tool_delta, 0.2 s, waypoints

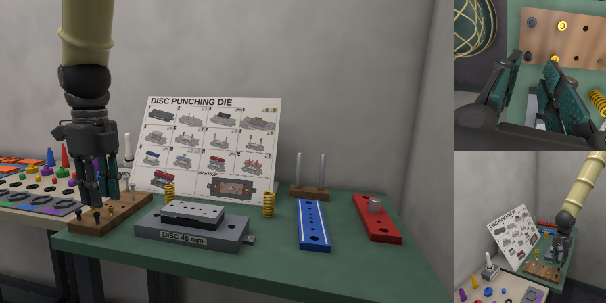R -260 224 539, 1 100 0, 46 0 89, 31. Base. Camera 1114, 0 24 97, 100 0 0

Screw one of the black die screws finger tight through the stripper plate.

R509496505500500481500 B500500500
